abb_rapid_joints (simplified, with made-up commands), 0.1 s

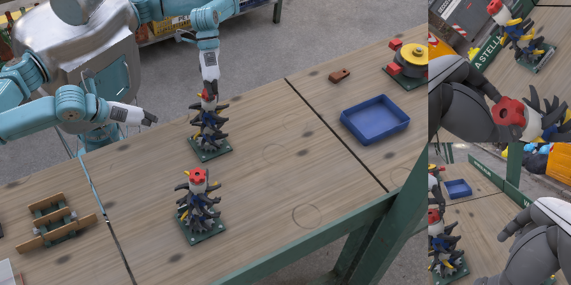R joints 124 54 -85 101 -62 59 -140, 517 -124 335, -24 58 -78, 93 38 0, 39, tips 15 10 124, 15 83 125, 6 44 74. L joints 110 42 -71 107 83 -80 32, 536 123 259, 0 0 -100, -83 56 0, 19, tips 16 -23 124, 15 -70 125, 7 -43 71. Torso joints 207. Base. Camera 1241 -625 1274, -43 47 -77, 74 67 0
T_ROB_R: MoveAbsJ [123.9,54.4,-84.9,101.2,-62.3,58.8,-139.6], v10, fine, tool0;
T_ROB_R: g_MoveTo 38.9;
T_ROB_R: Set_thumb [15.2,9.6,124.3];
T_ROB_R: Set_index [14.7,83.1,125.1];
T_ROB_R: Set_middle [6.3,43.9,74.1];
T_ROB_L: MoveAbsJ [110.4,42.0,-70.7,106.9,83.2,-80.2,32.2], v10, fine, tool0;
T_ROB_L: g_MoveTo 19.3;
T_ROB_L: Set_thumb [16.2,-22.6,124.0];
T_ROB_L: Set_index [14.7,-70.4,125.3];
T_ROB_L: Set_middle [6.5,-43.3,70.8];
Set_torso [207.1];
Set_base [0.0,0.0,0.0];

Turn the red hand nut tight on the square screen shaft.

T_ROB_R: MoveAbsJ [123.9,54.5,-84.9,101.3,-62.3,58.8,-139.6], v10, fine, tool0;
T_ROB_R: g_MoveTo 38.4;
T_ROB_R: Set_thumb [15.3,9.3,124.3];
T_ROB_R: Set_index [14.8,82.5,125.2];
T_ROB_R: Set_middle [6.3,43.9,74.2];
T_ROB_L: MoveAbsJ [108.2,42.1,-68.3,103.3,89.5,-78.2,16.8], v150, fine, tool0;
T_ROB_L: g_MoveTo 4.3;
T_ROB_L: Set_thumb [16.2,-35.6,122.1];
T_ROB_L: Set_index [16.7,-56.4,122.3];
T_ROB_L: Set_middle [6.5,-43.4,68.5];
Set_base [-0.1,-0.1,0.0];
